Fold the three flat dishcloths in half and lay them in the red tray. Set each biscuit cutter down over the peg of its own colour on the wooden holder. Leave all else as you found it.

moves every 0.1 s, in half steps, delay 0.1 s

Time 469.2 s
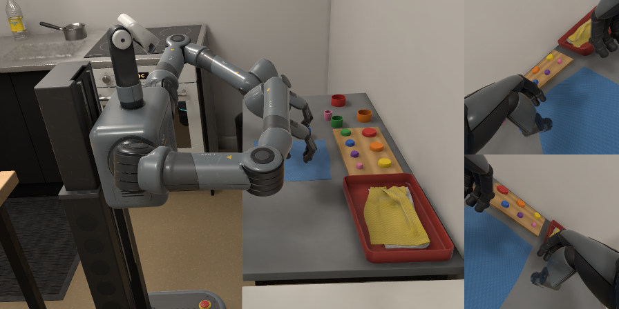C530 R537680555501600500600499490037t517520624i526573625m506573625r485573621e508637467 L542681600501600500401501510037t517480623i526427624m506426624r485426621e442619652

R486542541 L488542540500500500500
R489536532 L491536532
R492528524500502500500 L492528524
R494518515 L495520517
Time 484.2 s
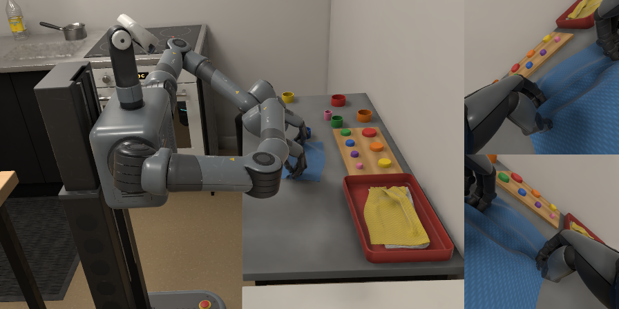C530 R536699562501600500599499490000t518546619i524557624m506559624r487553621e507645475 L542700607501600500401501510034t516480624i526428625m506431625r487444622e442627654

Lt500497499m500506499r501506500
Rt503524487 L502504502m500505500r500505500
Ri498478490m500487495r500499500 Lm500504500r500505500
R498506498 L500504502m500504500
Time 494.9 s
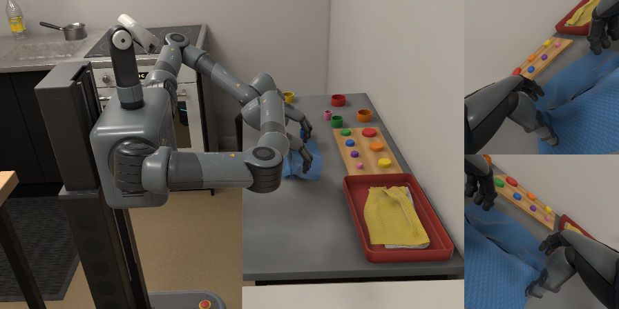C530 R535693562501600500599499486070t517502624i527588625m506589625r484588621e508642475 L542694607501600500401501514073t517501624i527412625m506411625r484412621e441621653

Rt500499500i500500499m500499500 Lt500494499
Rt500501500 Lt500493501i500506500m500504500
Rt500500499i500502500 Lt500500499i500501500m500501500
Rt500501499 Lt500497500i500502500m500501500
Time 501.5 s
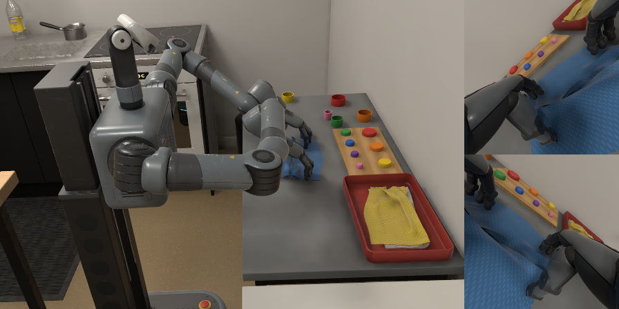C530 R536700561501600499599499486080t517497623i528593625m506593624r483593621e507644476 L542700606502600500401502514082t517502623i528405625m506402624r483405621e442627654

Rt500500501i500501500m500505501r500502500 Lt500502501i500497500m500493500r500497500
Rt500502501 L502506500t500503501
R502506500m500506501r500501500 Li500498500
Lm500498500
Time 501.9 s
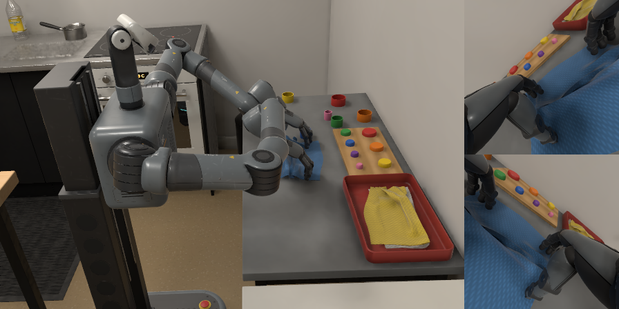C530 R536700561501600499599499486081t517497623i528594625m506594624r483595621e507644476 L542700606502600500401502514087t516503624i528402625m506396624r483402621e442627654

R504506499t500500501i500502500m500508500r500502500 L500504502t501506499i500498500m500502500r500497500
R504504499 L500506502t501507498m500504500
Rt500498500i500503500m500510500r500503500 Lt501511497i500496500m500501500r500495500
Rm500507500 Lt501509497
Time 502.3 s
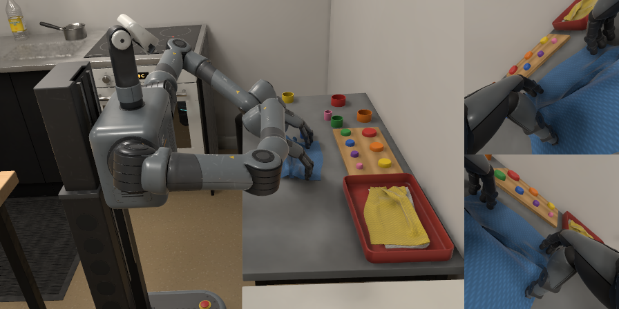C530 R536700561501600499599499486084t517497624i528596625m506599625r483596621e507644476 L542700606502600500401502514091t517506624i528400625m506397624r483400621e442627654

Rt500497500i500503500m500507500r500503500 L498504500t501510497i500496499m500497501r500495500
Rt500496500 Lt500505498
Rt500495499i500503500m500508499r500503500 Lt500502499i500496498m500495500r500496499
Lt499499500m500494499
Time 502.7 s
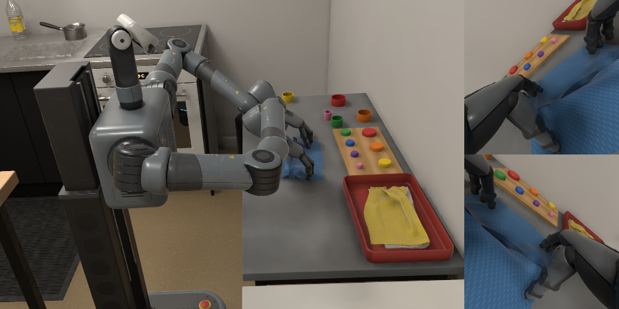C530 R536700561501600499599499486091t517494624i528599625m506603625r483599621e507644476 L542700606502600500401502514096t518516621i529397625m506395625r482394621e442627654

Rt500495499i500503500m500506499r500503500 L502506502t499501499i501493497m500491498r500495498
Lm500490497
R502504500t501497499m500502500
Rt501501500i500499500r500499500 Lm500494498
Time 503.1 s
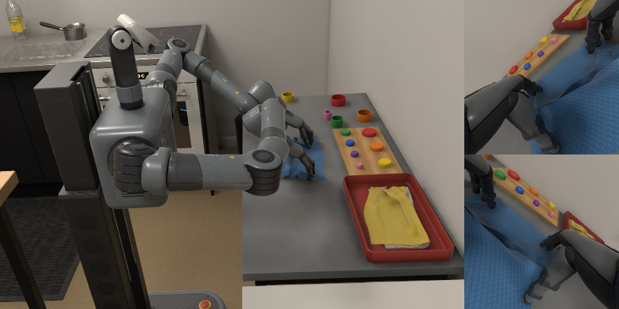C530 R536700561501600499599499486096t517488622i529603625m506606624r482602621e507644476 L542701606502600500401502514096t517516620i529395624m506387622r482390619e442627654

Rt500508502i500496501m500498501r500496500 L502502500i501495497m500499500
Rt500513504i500494502m500495501 Li501494496m500503501
R502506500t500510503m500496501 L502504500t500502499i501490494m500502500r500498498
Rt500503501i500499500m500497500r500501500 L502506500i501491493m500501499
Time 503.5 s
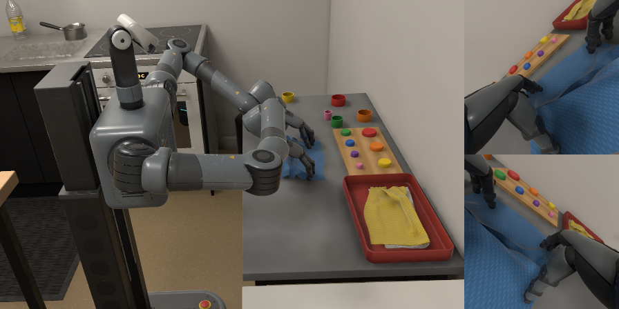C530 R536700561501600499599499486092t517494624i528599626m506605624r483599621e507644476 L542701606502600500401502514096t517517620i529392622m506386622r482389619e442628654

R502506498t500496499i500504499m500499500r499506500 Lt500505497m500497497r500495497
R502504498t500494498i501506498m500501500r499507500 L500504500i500498499
Rt500493498i501508498m500502501r499506500 L500506500t500507497i500497500m500494496r499495497
Rt500493498m500503501 Lt500504498i500498500m500494496
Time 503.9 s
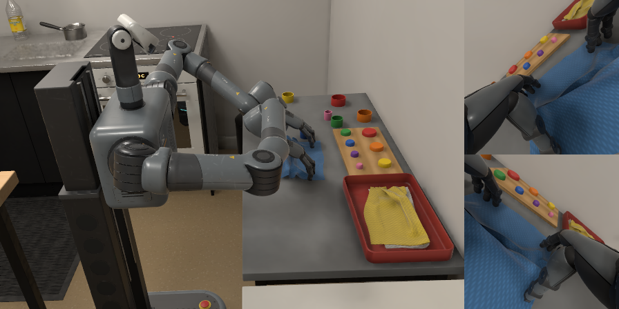C530 R536700561501600500599499486096t517491623i529603624m506605624r482605621e507644475 L542702606502600500401502514096t517521617i530384617m506385620r481385616e442628654

R500506500m500503500r500502499 L500504500t500506498i500496497m500492494r499495497
Ri500502499m500505499r500503499 L502504500i500497498m500495497
Rt500497498i500504498m500508497r500505497 L502506500t500507496i501495496m500496497r499495496
Rm500509496 Lt501506495m500499499
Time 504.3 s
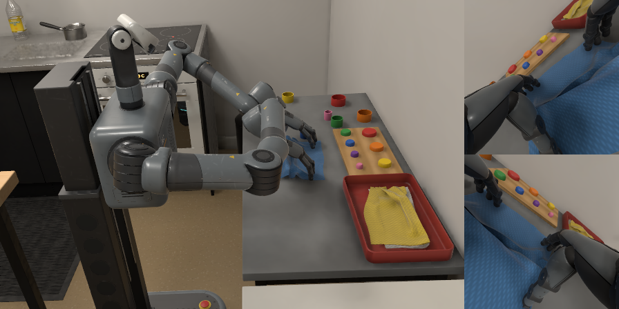C530 R536700561501600499599499486096t517484621i529608623m506607624r482609620e507644476 L542702606502600500401502514096t516528615i531380615m506377614r481379613e442629654

Rt500496498i500504498m500510496r500504498 L500506500t501505492i501495496m500497498r499495496
Rt500496498i500503498m500508496r500503498 L500508500t501504493
R500502498t500491496i500496502m500498501r500499501 Lt500504495i501495496m500495497r499495496
R500504498t500497499i499492503m500492503r501493503 L500504500m500495496
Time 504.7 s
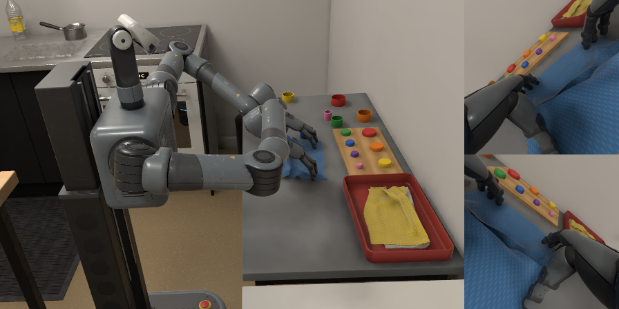C530 R536701561500600499599499486096t516481619i530612620m506617620r481613618e507644476 L542703606502600500401502514096t517530611i531375611m506375613r480375609e442630654

R500506500i500494503m500493503r501494503 L502506500t499507495i501496496m500494494r499495495
R500508500t500501501i500501499m500498500r500501499 L502506500m500496496
Rt500499499i501508495m500503497r499509495 L500504500t500504497i500498498m500498498
R498506500t500498498i501510494m500504497r499510495 L500504500t500503498
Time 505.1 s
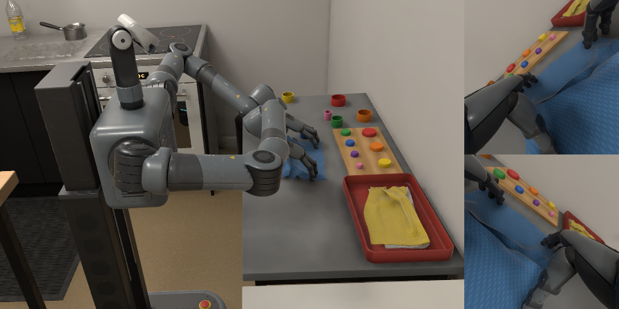C530 R536701561501600499599499486096t517478618i529608622m506614621r482609620e507644476 L542704606501600500401501514096t517536607i532371607m506369607r480369604e442631654

Ri501510494m500504497r499507496 L500504500
Rt501498498i501505497m500504498
Ri500501499
Rt500499500m500502499
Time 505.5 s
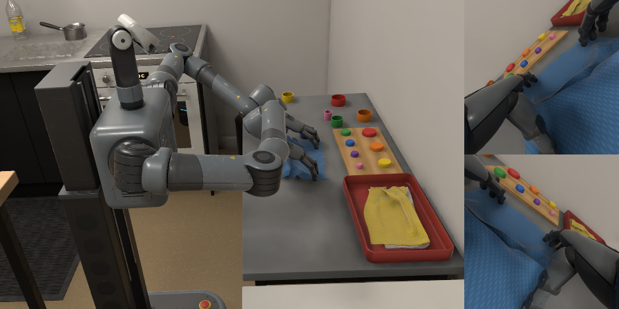C530 R536702561500600499599500486096t517477617i530618616m506619617r481618615e507645476 L542705606501600500401501514096t517537606i532371607m506369607r479369604e442631654

Ri500499501
R500496500m500500501 L500494500m500500501
R500486500m500499501 L500480500
R500478500t500505502i499495503m500494504r501494504 L500468500500500498500t500495503i499505504m500506505r501506505
R498476500t500511505i499490506m500489506r501489506 L500464500t500492508i499511509m500511509r501511510
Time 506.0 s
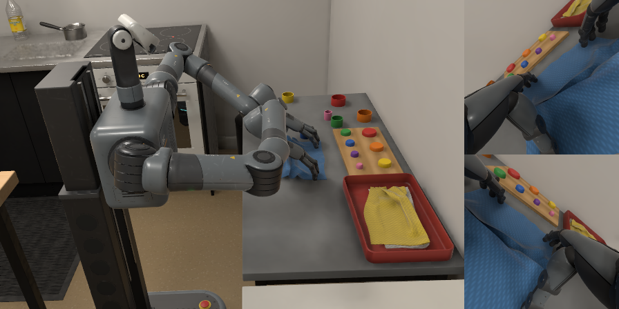C530 R536699561500600499599500486096t517476617i530616617m506618619r481617615e507643475 L542701606502600500401502514096t517536607i532371607m506370609r480370604e442627654

R500482500t500511505i499488507m500487506r501488506 L500470500t500488509i499511509m500513510r501512510
R502490502i499488505m500487504r501488503 L502484500t500487508i499511509m500512509r501512509
Rt500503502i499487503m500488502r501489501 Lt500488506i499512508m500513508r501513508
R502498502i499488501m500489501r501488500 L504498501i499513507m500512506r501513507
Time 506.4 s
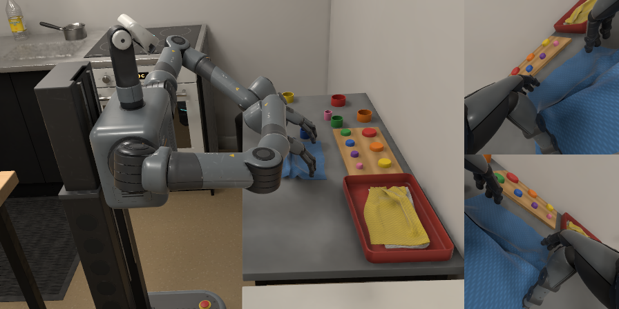C530 R536697561500600499599500486096t517486621i529602625m506604624r482603621e508642476 L542697606502600500401502514096t517524616i530383617m506383619r481383615e441624653

R502498502t500506502i499492499m500488500r501488500 L504496499i498514506m500513504r501513504
R502498502t500512502m500489500r500495500 L504496499t500498501i499512504m500512502r501512502
R502498502t500515502i500496499m500496500r500495500 Lt500497501i499509502m500510501r501511501
Rt500512501m500496500r500497500 L502498500t500496502i499508501m500511501r501513500
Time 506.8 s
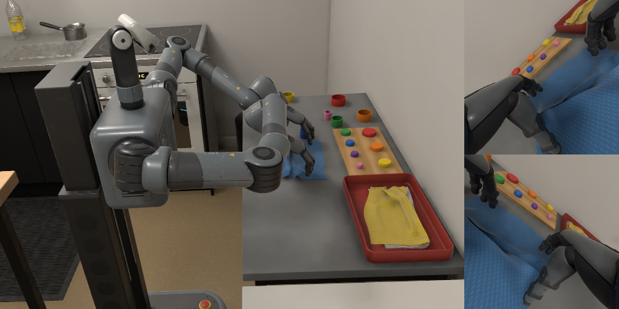C530 R537696562500600499599500486080t517494624i528591625m506590625r483592621e508642476 L543697606502600500401502514096t517517620i529399624m506399624r483399621e442625654

R500498502t500506501i500496500 L502498500t500493503i499511500m500512500r501512500
Rt501519501i499487500m500491499r500498500 Lt500489503i499511500m500511500r501510500
R502500502t500502499i500499500m500499500 L502500500t500489502i500504500m500505500
Rt500497499m500501500 Lt500491501i500504500m500503500r500502500
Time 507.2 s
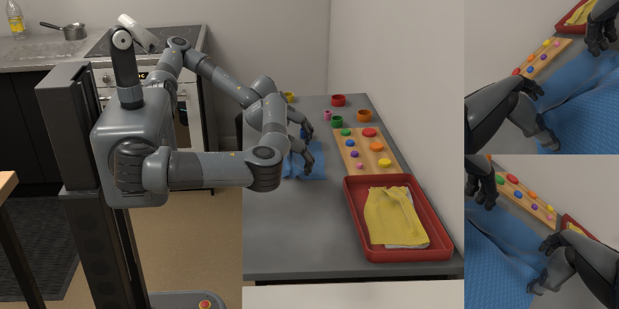C530 R537696562500600499599500486058t517510625i527582625m506585624r484589621e508642476 L543696606502600500401502514080t517508623i527412625m506412625r484413621e442625654

Rt499494498 Lt499491500
Ri500503500 Li500499500m500501500
Lt500485501i499508500m500505499
Lt500499500i500501500m500501500
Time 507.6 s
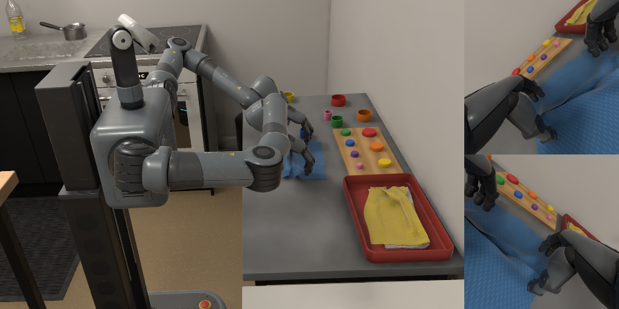C530 R537696562500600499599500486066t517506623i527587625m506588625r484588621e508642476 L543696606502600500401502514068t517498624i527412625m506413625r484414621e442625654

Lt500497500
L500502500t500488499i500505500m500502500
R500502500 Lt500499500i500499500m500499500
L500502500i500498500
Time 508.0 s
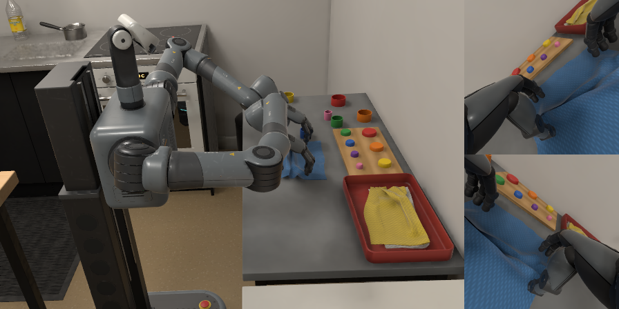C530 R538696562500600499599500486066t517506623i527588625m506588625r484588621e508642476 L543697606502600500401502514053t517487624i527418625m506416624r484414621e442626654

R500504500 L500502500t500506500
L500504500
R500504498 L500504500
L500504500
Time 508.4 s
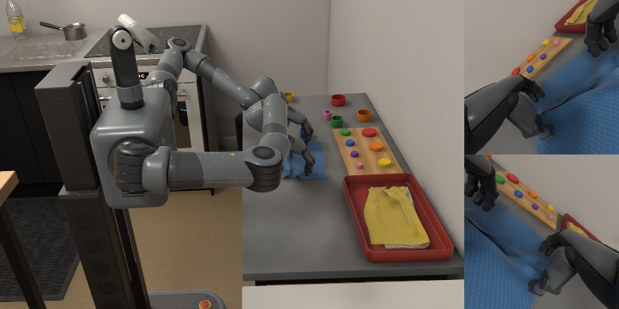C530 R538697562500600499599500486066t517506623i527588625m506588625r484588621e508642476 L543697606502600500401502514062t517492624i527414625m506414624r484414621e442626654

R500504500 L500504500
R500504500 L500504500
R500504500 L500504500
R500504500 L500504500
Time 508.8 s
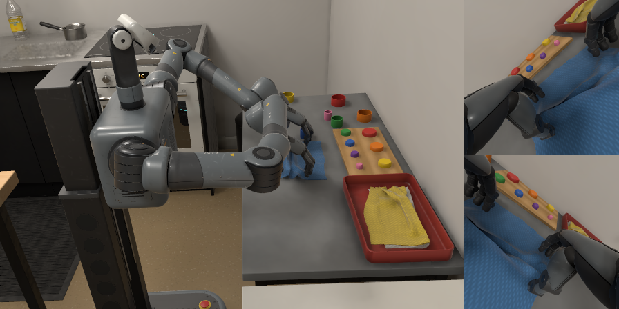C530 R538698562500600499599500486066t517506623i527588625m506588625r484588621e507642476 L544698606502600500401502514062t517493624i527414625m506414624r484414621e442627654

hold
hold
hold
R500502498 L500502498
R500504498 L500504498
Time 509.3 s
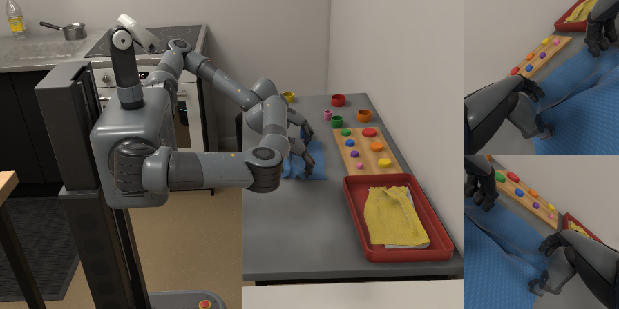C530 R538698562500600499599500486066t517506623i527588625m506588625r484588621e507643476 L544699606502600500401502514062t517493624i527414625m506414624r484414621e442628654

R500506500 L500506500
R500508500 L500508500
R500508500 L500508500
R500508500 L500506500
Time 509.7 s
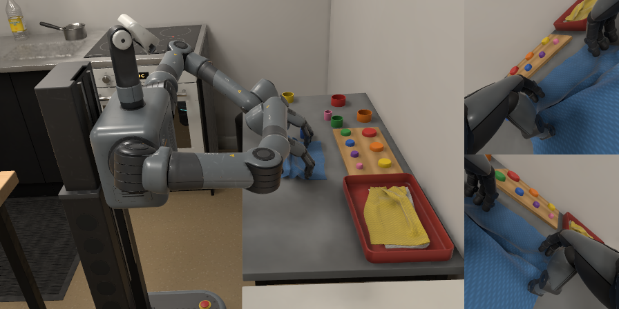C530 R538700562500600499599500486066t517506623i527588625m506588624r484588621e507643476 L544700606502600500401502514062t517493624i527414625m506414624r484414621e443629654

R500508500 L500508500
R500508500500500500500
hold
R500508500t500500501 L500510500
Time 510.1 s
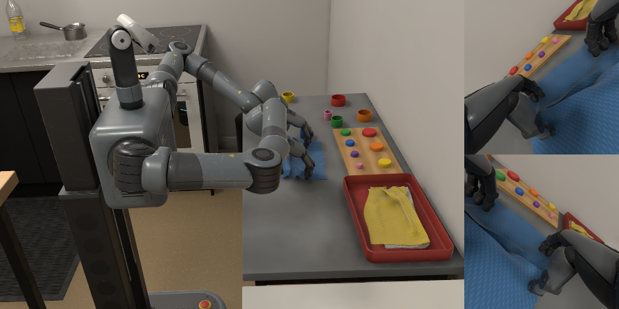C530 R537700562501600500599499486066t517506623i527588625m506588624r484588621e507643477 L544700606502600500401502514062t516493624i527414625m506414624r484414621e443630654

hold
Rm500501501 L500508500
Lm500499500
R500510500500500500500t501499500 Lt501499499
Rt501498500
hold
Lt501499500i500500499
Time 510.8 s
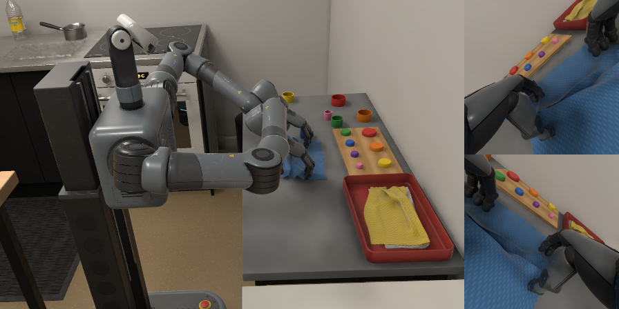C530 R537700562501600500599499486065t516506624i527588625m506588625r484588621e507643476 L544700606502600500401502514062t516493623i527414625m506414624r484414621e443630654

Rt501496500i500502500m500502501r500501500 L500508500t501501501i500498500m500497501r500498500
R500508500m500503500 Li500498500
Rt501494499i500503499m500505500r500503500 Lt501503501i500497500m500494501r500497500
Rt501493499i500502500r500502500 Lt501504500
Ri500501500m500505500 Lt502505500m500493500
Rt501493499m500505500
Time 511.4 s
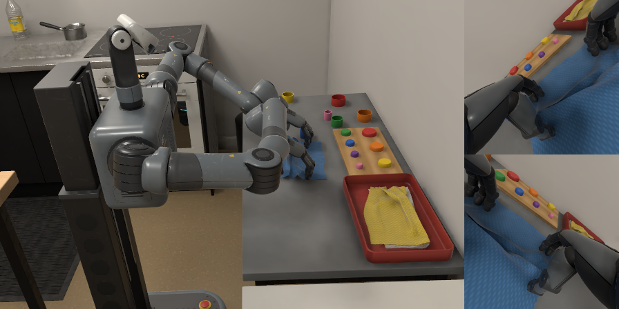C530 R537700562501600500599499486072t517503623i528591625m506590624r483591621e507643476 L544700606502600500401502514065t517493624i527411624m506412625r484411621e443630654

Rt500495500 Lt502505500m500494500
Rm500505501 Lt501506500
R502508500t500496500i500501500m500507501r500502500 Lt501508500i500498500m500496500r500498500
hold
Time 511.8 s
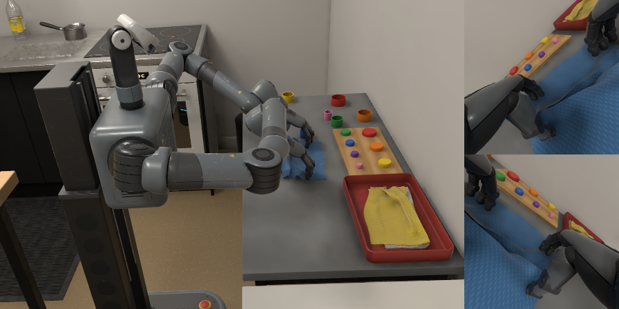C530 R537700562501600500599499486074t517500624i528591625m506590624r483591621e507643476 L544700606502600500401502514068t517494624i527411624m506408624r484411621e443630654

Rm500508501 Lt502509499
L498510500
Rt499496500i500502500m500510501r500502500 Lt502510498i500498500m500498500r500498500
R502508500m500510500 Lt501509499
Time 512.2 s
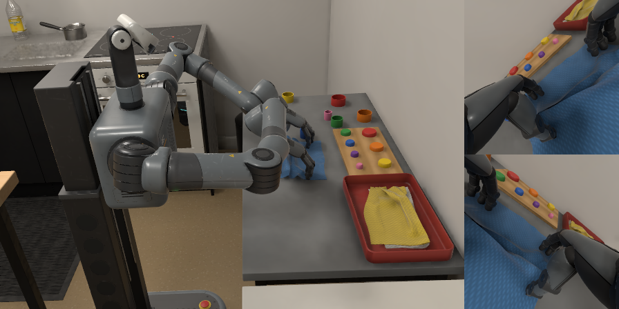C530 R537700562502600500599498486077t517498623i528592625m506591625r483593621e507643477 L544700606502600500401502514076t518499623i528409625m506405624r483409621e443630654

Rt499496500i500503500m500512500r500503500 Lt501510499i500497500m500497500r500496500
Rm500512500 L500510502t500506500m500497501
Rt500497500i500503500m500512500r500502500 Lt499506499i500497500m500496500r500496500
Lt499506499m500495501r500498500
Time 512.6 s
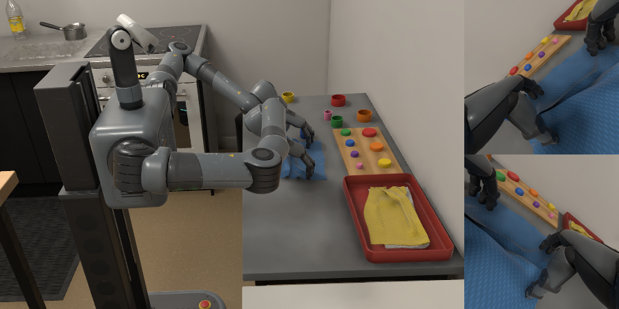C530 R537700562502600500599498486084t517496624i528595625m506597625r483595621e507643477 L544700606502600500401502514083t518505623i528406625m506405624r483405621e443630654

Rt500496499i500503500m500511499r500503500 Lt499507498i500496500m500493500r500497500
R502510500r500502500 Lt499504499m500493500
Rt500495499i500502500m500507499r500503500 Lt499503499i500496500m500491500r500497500
Rm500504500 Lt499501500i500498500m500490500
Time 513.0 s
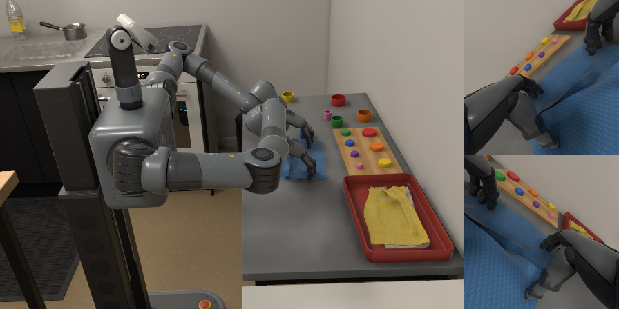C530 R537700562501600500599499486090t516495624i528598625m506605624r483598621e507643477 L543700606503600500401503514091t517511622i528402625m506404624r483402621e442629654

Rm500501500 L502508502m500489500r500498500
Rt500504501i500498501m500498501r500497500 Lt499498501m500489500
Rt500515502i499492501m500493501 Lm500490500
Rt501528502i499485502m500489502 Lt500496501m500491500
